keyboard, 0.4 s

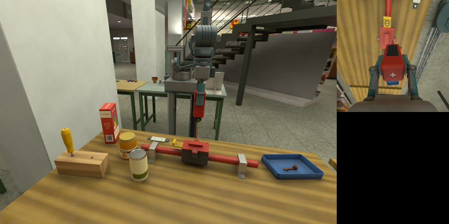R 123 199 602, 0 100 0, 12 0 99, 41. Base. Camera 485, 0 39 92, 100 0 0

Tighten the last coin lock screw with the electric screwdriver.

> a14 s59 x10
